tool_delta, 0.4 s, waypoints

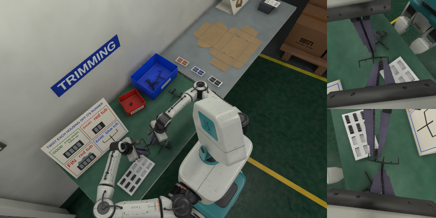R -121 1287 453, -31 94 -16, -45 0 90, 5. L -170 1276 397, 40 90 19, 45 -1 -89, 13. Base. Camera 2141, -4 88 47, 100 4 0

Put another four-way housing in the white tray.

R500500500500500500495 L500497500478500488487 B500500500
